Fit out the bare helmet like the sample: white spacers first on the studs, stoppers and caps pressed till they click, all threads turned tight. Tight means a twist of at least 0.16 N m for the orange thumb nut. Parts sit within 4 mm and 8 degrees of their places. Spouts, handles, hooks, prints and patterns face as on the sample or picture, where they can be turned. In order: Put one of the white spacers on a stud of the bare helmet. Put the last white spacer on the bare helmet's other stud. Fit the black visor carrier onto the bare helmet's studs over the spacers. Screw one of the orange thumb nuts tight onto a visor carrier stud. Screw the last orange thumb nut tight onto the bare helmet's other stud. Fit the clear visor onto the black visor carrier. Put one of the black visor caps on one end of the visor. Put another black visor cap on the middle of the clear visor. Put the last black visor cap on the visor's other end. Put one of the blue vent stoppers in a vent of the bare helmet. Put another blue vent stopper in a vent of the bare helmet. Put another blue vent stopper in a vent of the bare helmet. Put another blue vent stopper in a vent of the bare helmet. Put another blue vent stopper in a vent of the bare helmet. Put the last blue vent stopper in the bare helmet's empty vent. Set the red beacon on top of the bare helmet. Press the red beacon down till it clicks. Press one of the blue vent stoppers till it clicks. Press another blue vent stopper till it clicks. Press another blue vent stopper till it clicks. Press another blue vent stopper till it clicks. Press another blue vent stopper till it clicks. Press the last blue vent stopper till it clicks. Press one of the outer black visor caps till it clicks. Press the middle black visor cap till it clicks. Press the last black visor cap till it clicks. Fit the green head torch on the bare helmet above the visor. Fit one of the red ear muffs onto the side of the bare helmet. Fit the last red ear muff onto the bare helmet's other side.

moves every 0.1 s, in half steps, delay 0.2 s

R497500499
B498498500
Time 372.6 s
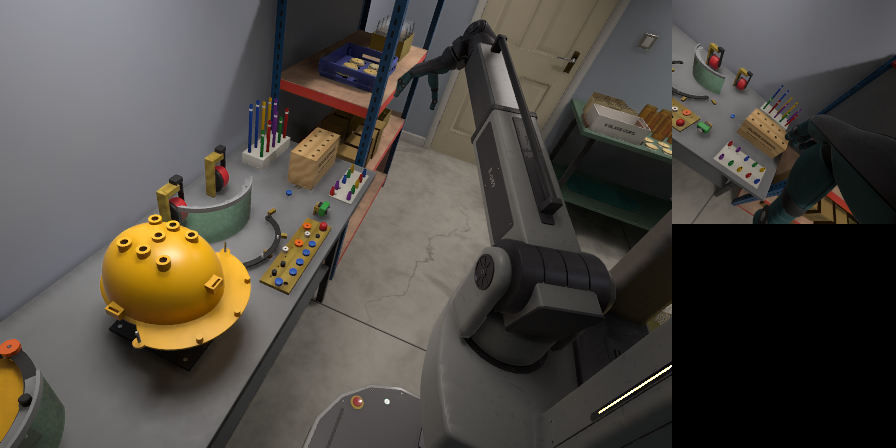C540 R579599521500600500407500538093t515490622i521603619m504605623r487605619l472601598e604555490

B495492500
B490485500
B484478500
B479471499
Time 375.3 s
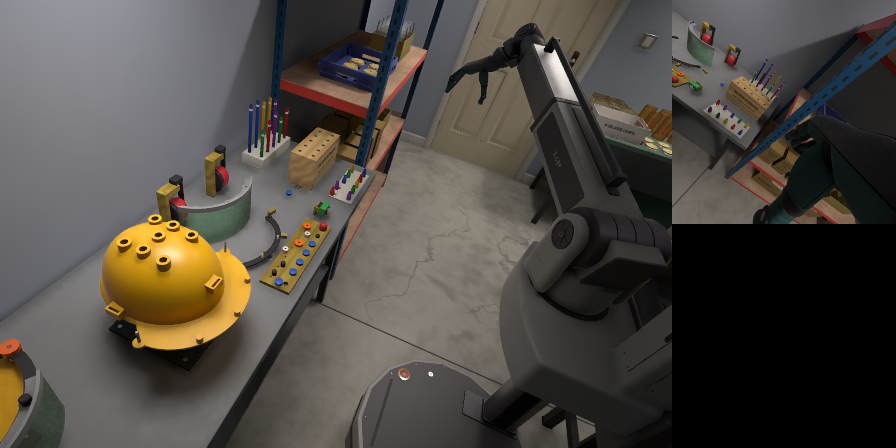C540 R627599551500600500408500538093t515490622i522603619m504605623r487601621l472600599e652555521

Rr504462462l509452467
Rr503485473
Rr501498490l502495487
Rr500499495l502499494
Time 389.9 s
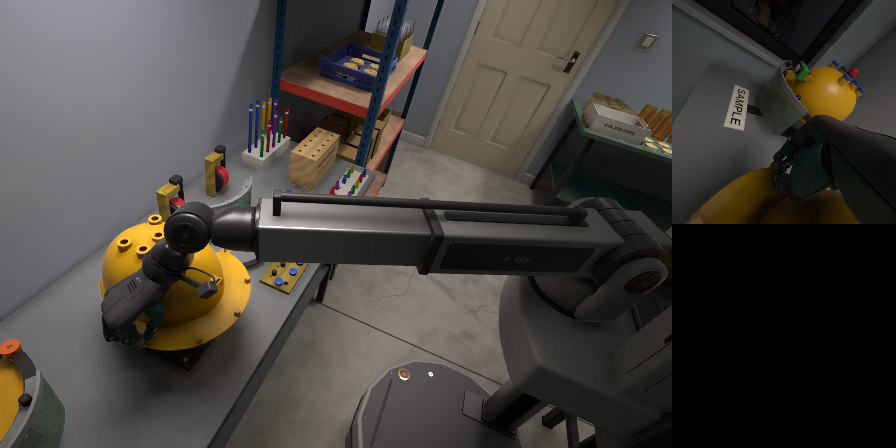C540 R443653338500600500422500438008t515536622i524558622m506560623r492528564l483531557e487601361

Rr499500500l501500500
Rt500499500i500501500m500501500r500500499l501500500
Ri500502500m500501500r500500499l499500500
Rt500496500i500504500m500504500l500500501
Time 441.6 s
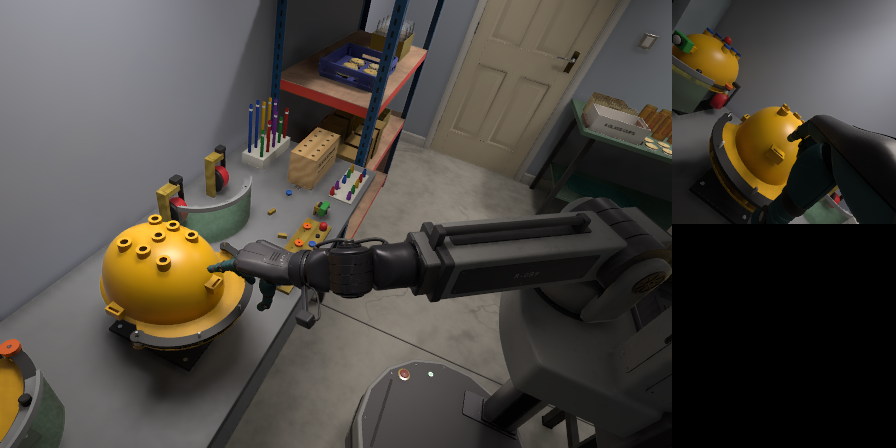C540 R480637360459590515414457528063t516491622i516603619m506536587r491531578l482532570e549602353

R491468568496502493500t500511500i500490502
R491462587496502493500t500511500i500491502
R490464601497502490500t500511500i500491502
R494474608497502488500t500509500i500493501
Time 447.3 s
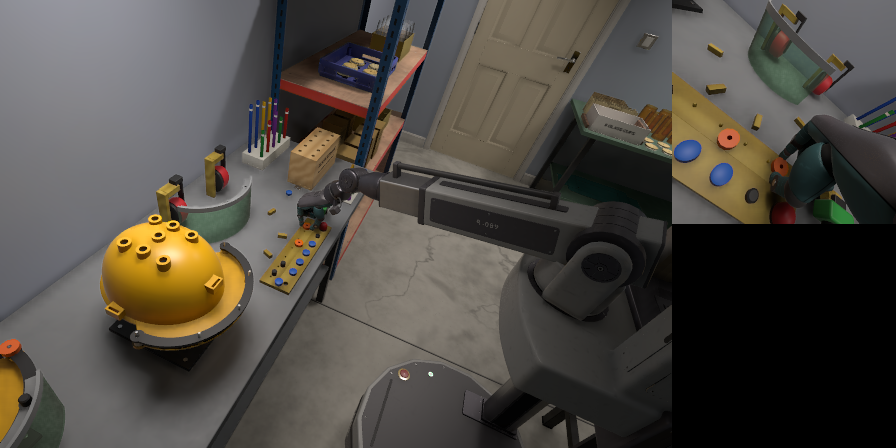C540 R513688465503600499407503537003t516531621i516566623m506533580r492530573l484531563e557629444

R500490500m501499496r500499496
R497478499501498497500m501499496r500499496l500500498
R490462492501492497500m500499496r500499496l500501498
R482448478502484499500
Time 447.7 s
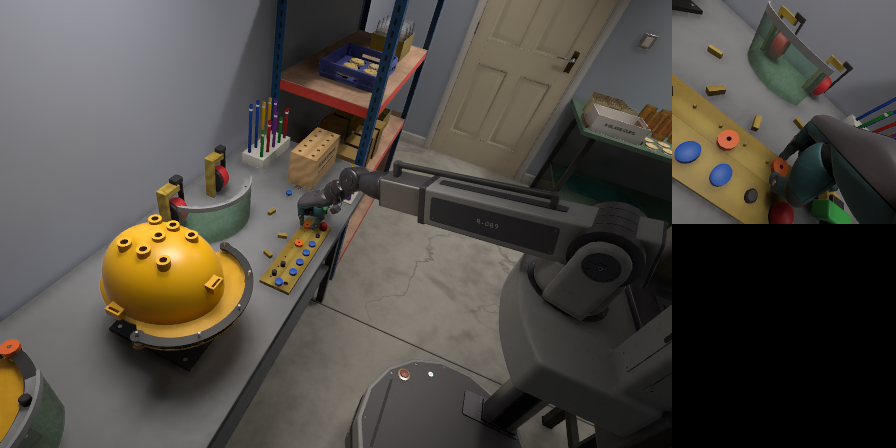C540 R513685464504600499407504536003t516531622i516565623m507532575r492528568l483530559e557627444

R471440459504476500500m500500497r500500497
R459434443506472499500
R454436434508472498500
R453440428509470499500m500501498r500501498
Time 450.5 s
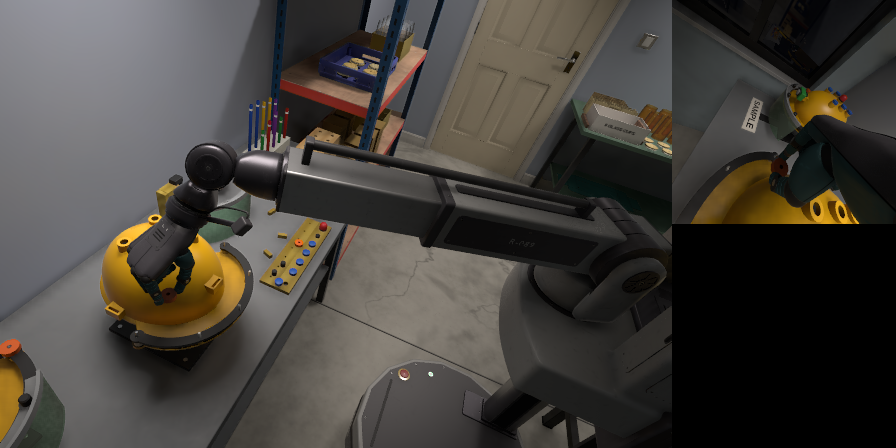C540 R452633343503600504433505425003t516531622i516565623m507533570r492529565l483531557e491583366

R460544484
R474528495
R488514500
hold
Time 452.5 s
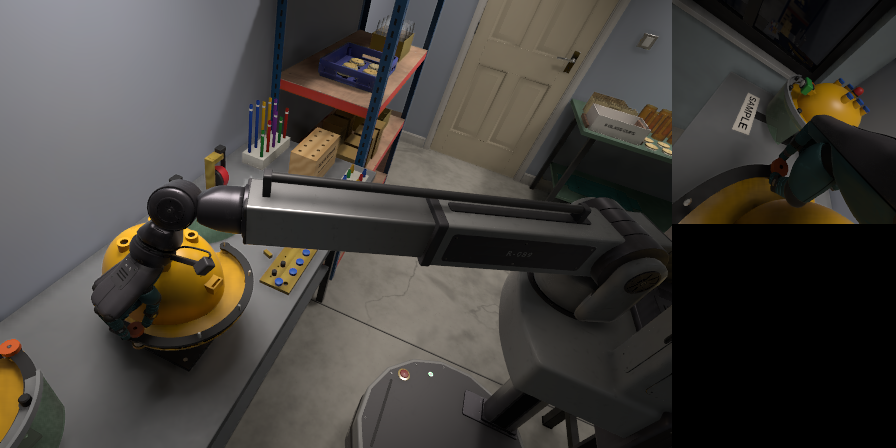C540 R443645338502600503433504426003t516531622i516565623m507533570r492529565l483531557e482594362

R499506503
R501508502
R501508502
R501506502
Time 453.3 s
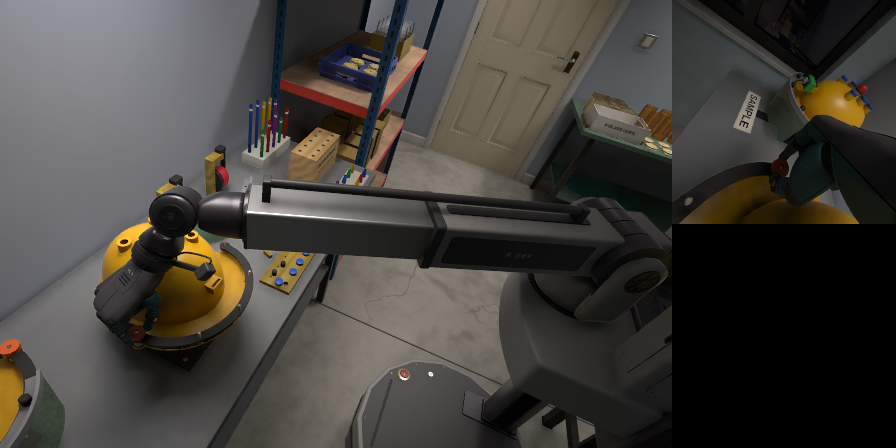C540 R443648338502600503433504426003t515531622i515565623m507533570r492529565l483531557e482596362

R501500502
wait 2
R501500502501540502500
R501500502501580502500
R501500502502594503500
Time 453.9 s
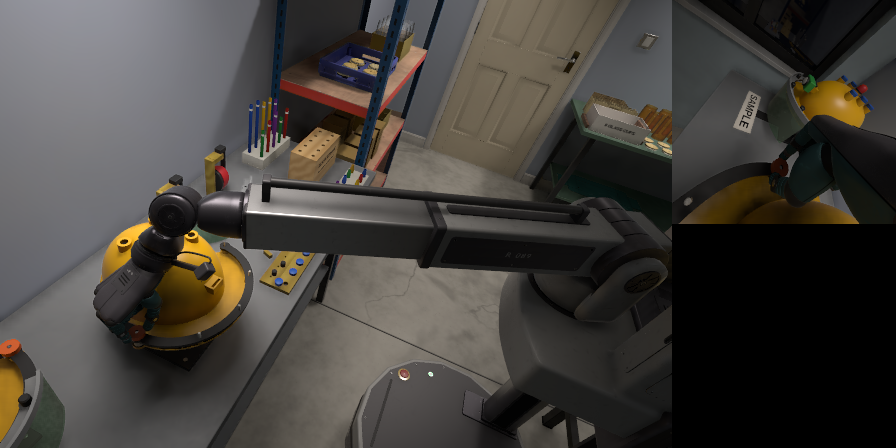C540 R443648338503600503425504434003t516531622i516565623m507533570r492529565l483531557e485596360

R499500503502590503500
R501498502502556503500
R501498502501520502500
hold
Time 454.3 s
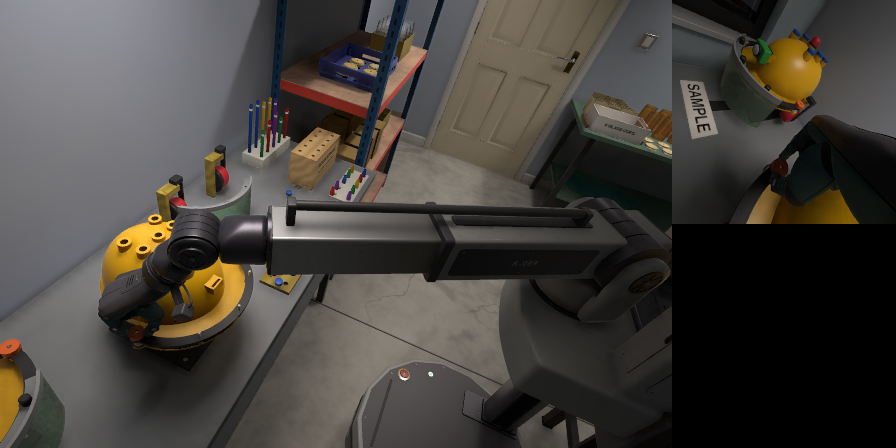C540 R443648338503600503401503487003t515531622i516565623m507533570r492529565l483531557e493596348

hold
R500500500514500501500t501508497i501492498
R501500497523500500500t500503499i500497499
R499500498516500500500t500499500i500501500r500500501
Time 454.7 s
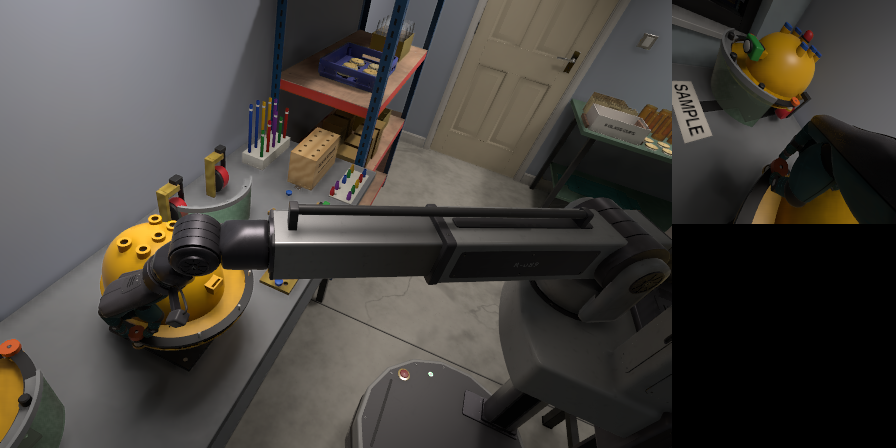C540 R443648338502600507401503489003t516531622i516566623m507533570r492529565l483531557e493596346

R499498503507500500500r500500501
Rt500499500r500500499
Rt500499500i500501500r500500499
R500500504t500498500i500502500
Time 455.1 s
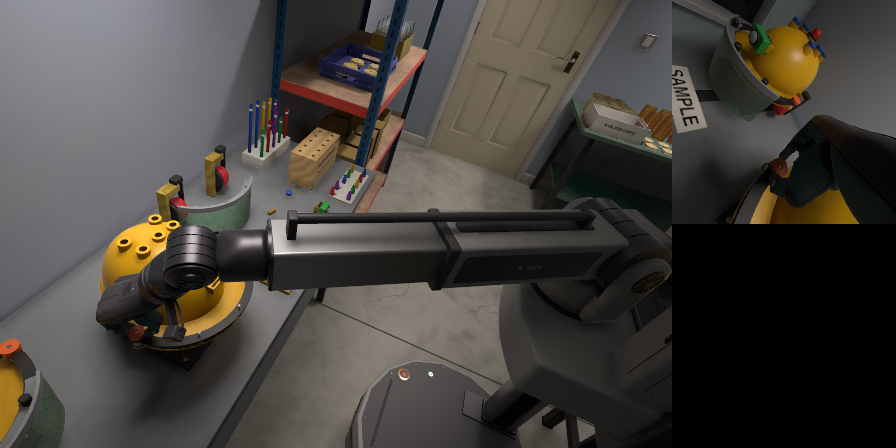C540 R443648338502599515401504490006t515529622i516568623m507533570r492529565l483531557e493596343

R510500517
R514500527
R491500519
R466500501i500497500
R472500472t500499500m500500504r500500503l500500502
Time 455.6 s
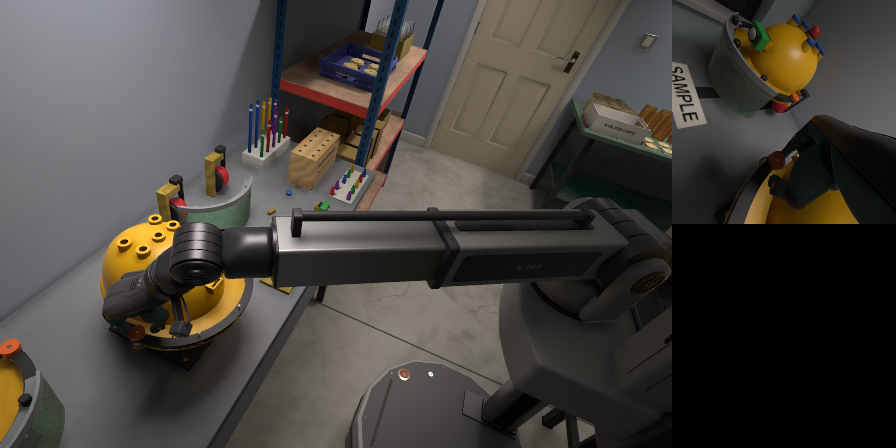C540 R444648341502599515401503490009t515528622i516571623m507533570r492529565l483531557e494596346

R498500453m500501505r499501505
R525498464t504505499l500500502
R540500493t504508499m500501503r500501504l500500506
R528500532t501503500m500501503r500501505l500501508
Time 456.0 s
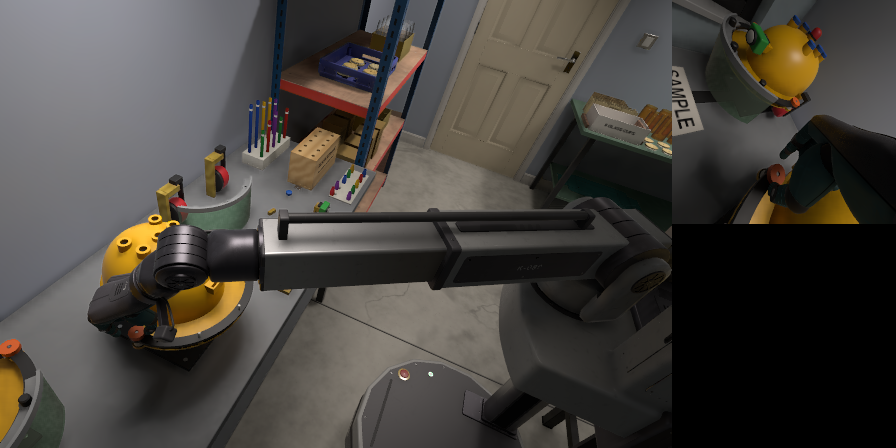C540 R441648335502599515401504490013t513523622i516569623m507533574r492529569l483531559e493596339

R502498555t500501500m499500507l499501508
R473500541t500499500i499494499m499502507r500501503
R461500509i499491499m499501505r500500502
R474500471i500497500m500501503l500501502
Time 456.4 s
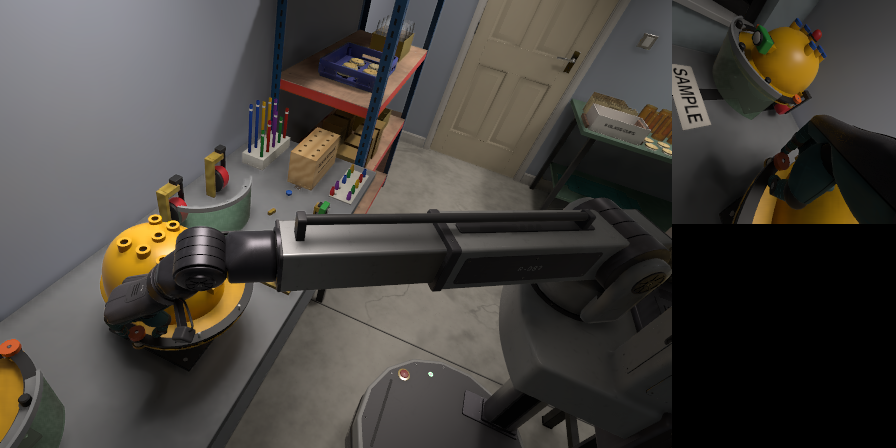C540 R444648341502599515401503489011t515528622i516573623m507534580r492530575l482531567e494596346

R498500453m500501503r500500501l500501502
R524498465i500501500
R541500494t504507499
R528500532t501503500m500500501r499500501
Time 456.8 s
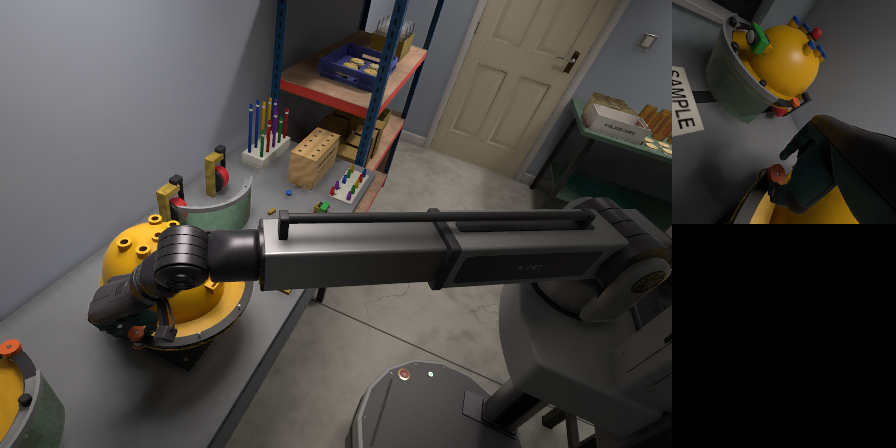C540 R441648335502599515401504490014t513523622i515568623m506536584r492531577l482532569e493596339

R501500553t500501500m500500501
R474500543i499494499m500500501l501500501
R462500511i500491499
R472500472t500499500i500497500
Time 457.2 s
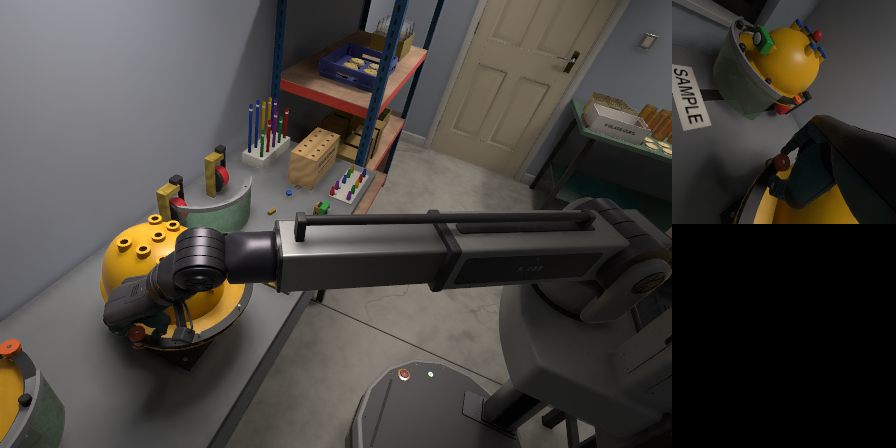C540 R444648341502599515401503489012t515527622i515573623m506536586r491531578l482532569e494596346

R497500451i500501500l500500501
R524498465t504505499
R541500494t505508499
R528500532t501503500
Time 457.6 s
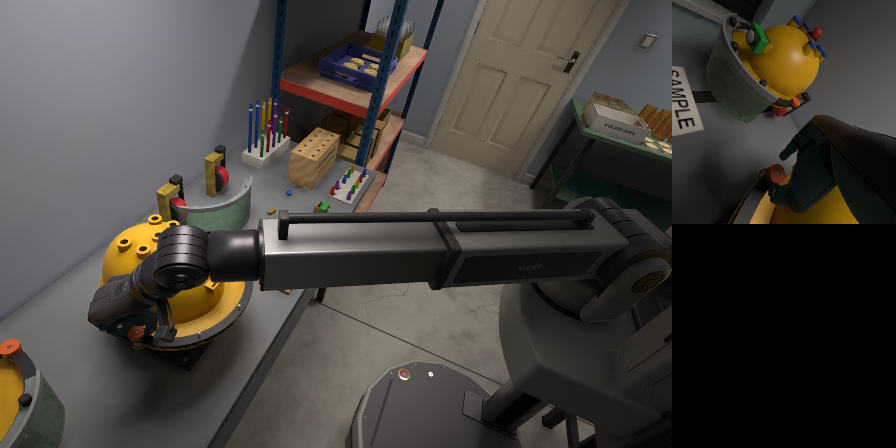C540 R441648335502599515401504489014t513523622i515568623m506536586r491531578l482532570e493596339

R501498553
R474500543t499499500i499495499
R460500512i499491499
R473500474i500497500
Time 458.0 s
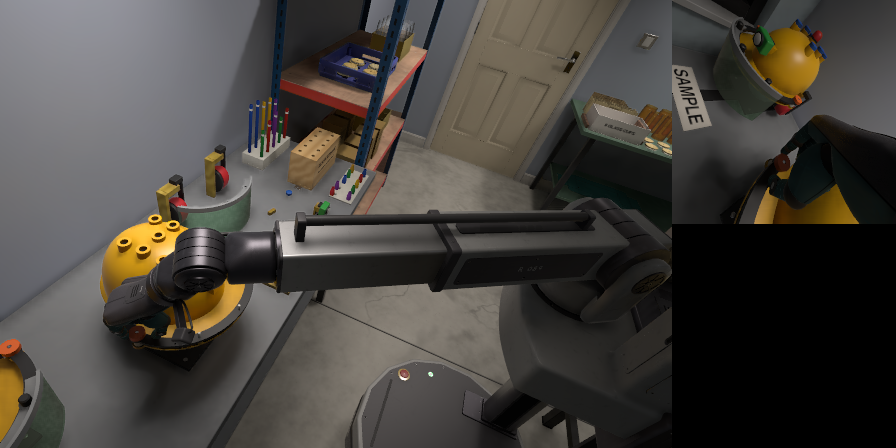C540 R444648340502599515401503489012t515527622i515573623m506536586r491531578l481532570e494596346

R498500453
R525500464i500501500
R540500493t506508499
R528498532t502503500
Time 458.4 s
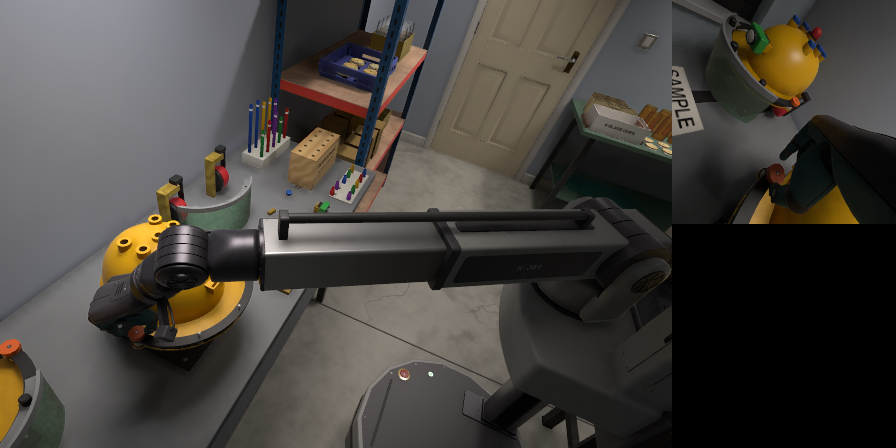C540 R441648335502599515401504490014t512523622i515568623m506536586r491531578l481532570e493596339

R501498553
R474500543t499499500
R461500513i499491499
R473500474i500497500
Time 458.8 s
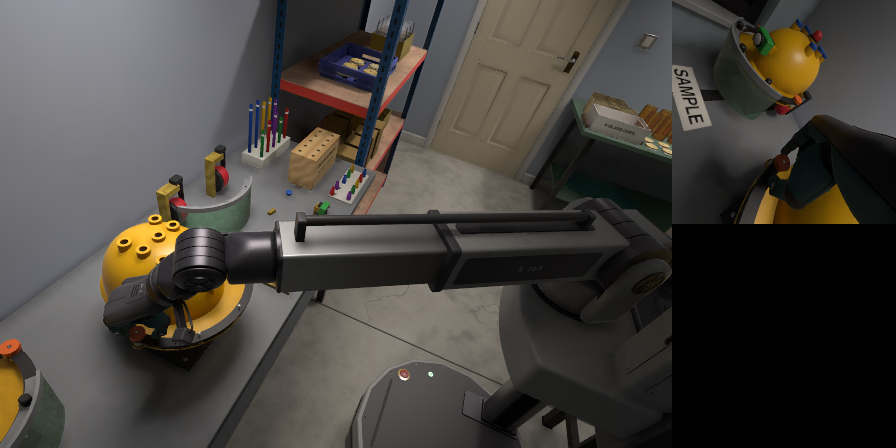C540 R444648340502599515401503489012t515527622i515573623m506536586r491531578l481532570e494596345

R497500451
R525500464t504504500i500501500
R540500493t506508499
R528498532t502503500
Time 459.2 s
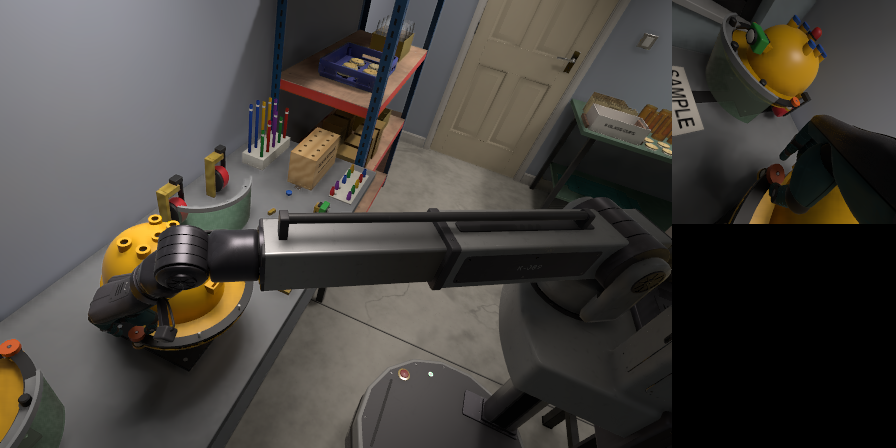C540 R441648335502599515401504490014t512522622i515568623m506536586r491531578l481532570e493596339

R501498553
R475500545
R461500513i499491499
R472500472i500497500
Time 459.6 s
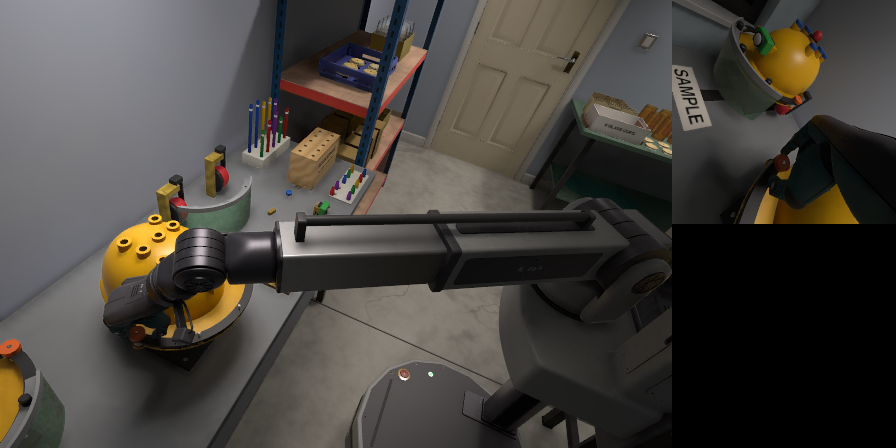C540 R444648340502599515401503489012t516527622i515573623m506536586r491531578l481532570e494596346

R497500451
R525500464t504504499i500501500
R540500493t507507499
R528498532t502503499
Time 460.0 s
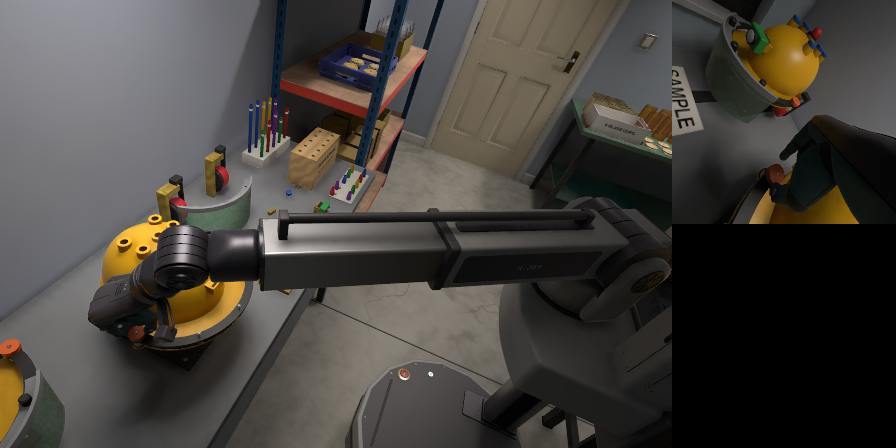C540 R441648335502599515401504490014t511522623i515568623m506536586r491531578l481532570e493596339

R501498553
R474500543t499500500
R460502519i499493499
R472500477i499496499
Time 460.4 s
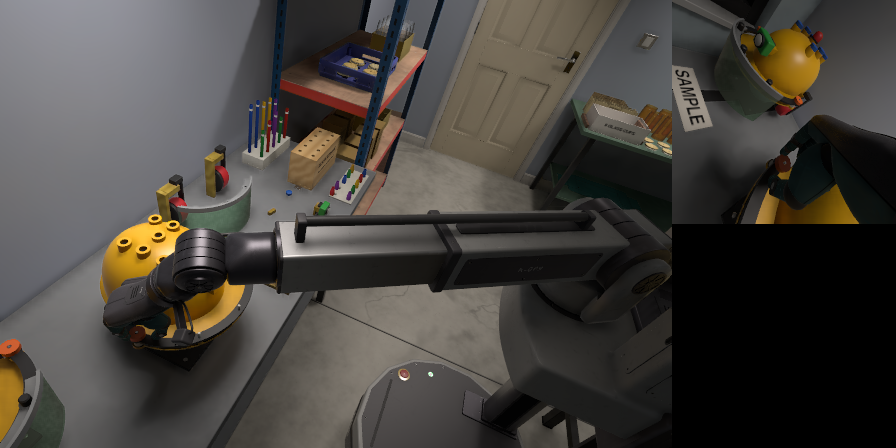C540 R444648339502599515401503489012t516528622i516574623m506536586r491531578l481532570e494596345

R497500451i500499500
R527500463t505503500i500501500
R545500490t511506500
R531498521
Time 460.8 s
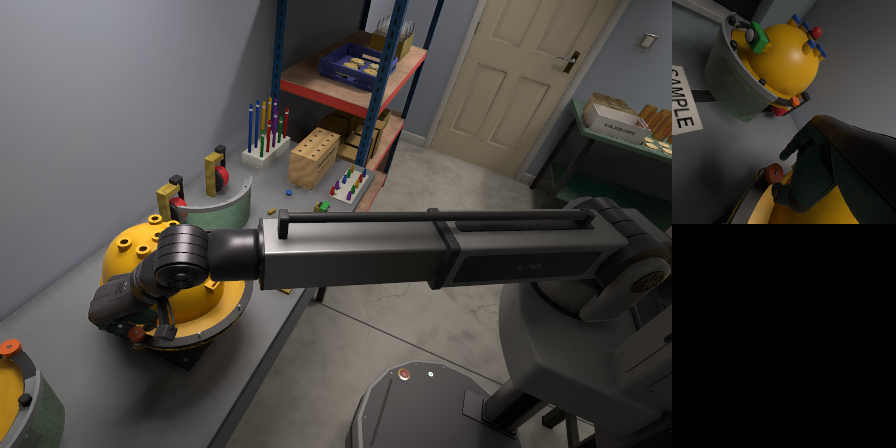C540 R441648335502599515401504489014t508522622i515568623m506536586r491531578l481532570e493596340

R508498537t501501500
R499500533t499500500i499496500
hold
Ri496492499
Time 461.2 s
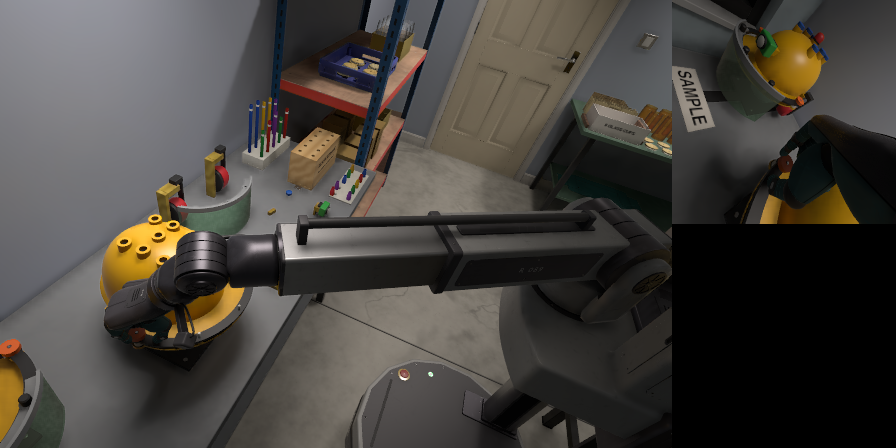C540 R446648336502599514401503489012t516527622i518574623m506536586r491531578l481532570e497596343

R499502519i496490499
R498502520501504497500t499498500i495490499
R492502518494504494500t500498500i497490499
R485504518488504488500t500498500i496490499
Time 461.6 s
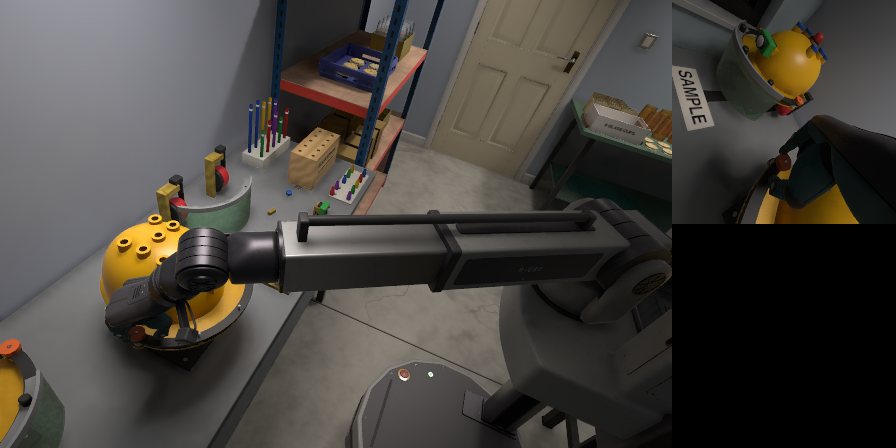C540 R446648337502599514401503488013t515527622i519575624m506536586r491531578l481532570e497596343

R481504516485504486500i497490499
R480504514485502486500i496492499
R487504513492488491500i496495499
R494504513500474496500i495499499
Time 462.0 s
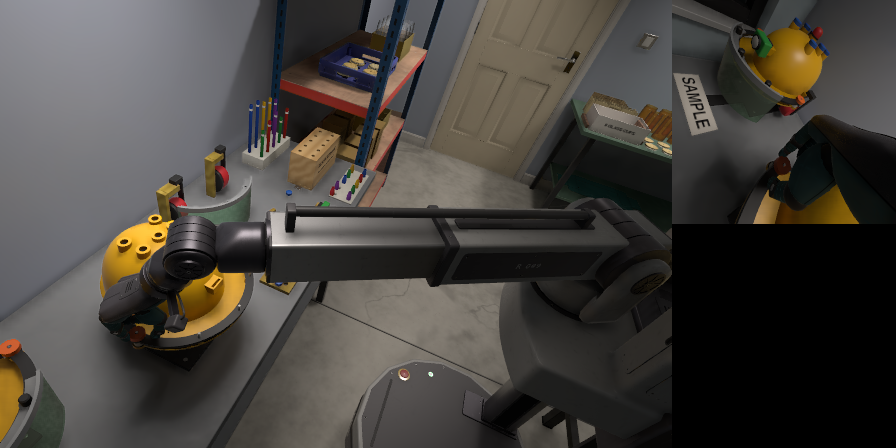C540 R444648337509599504401510487011t515525622i517567623m506536586r491531578l481532570e489595348

R498502513502466499500i496502499
R498502513500464500500i496503499
R497502511500464500500i496504499
R496502509502464499500i496504500
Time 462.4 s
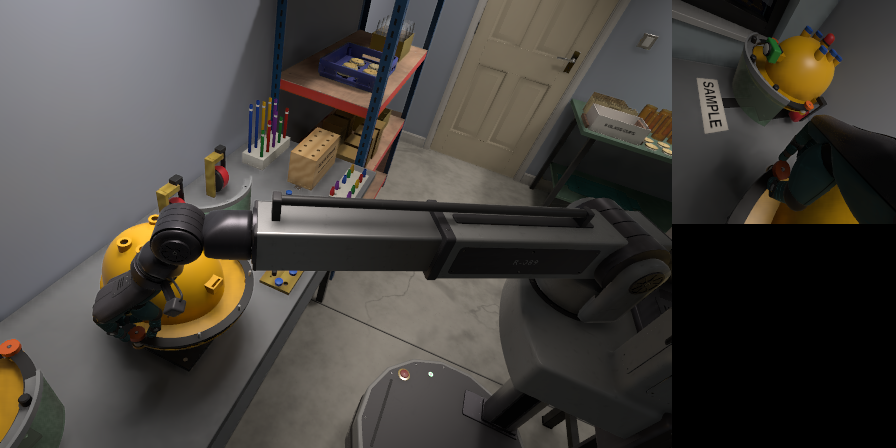C540 R443648337511599504406512467010t515525622i515565622m506536586r491531578l481532570e486595353

R497502506502464499500i496504500
R498500504500462500500i496503500
R500498500499462498500i498501500
R500498500499464498500i500501501
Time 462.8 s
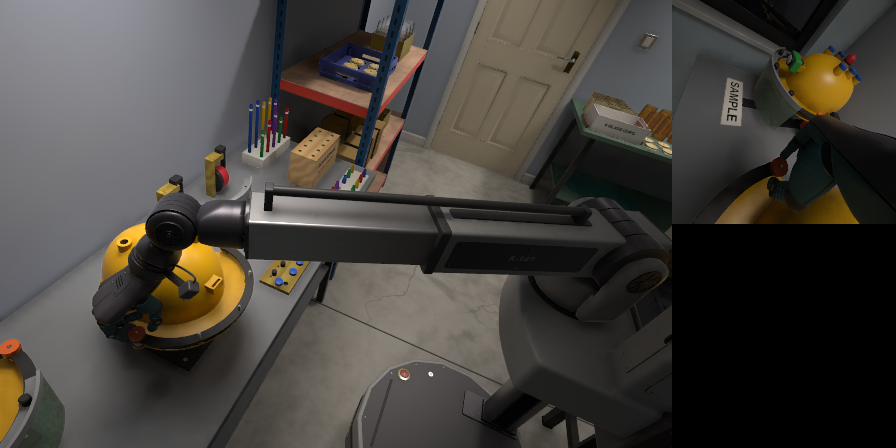C540 R443649338510599508419513442013t515525622i515570622m506536586r491531578l481532570e482595357

R499500503500464500500
R499500503500462500500
R501498502499462498500
R501498502499462498500i500499500
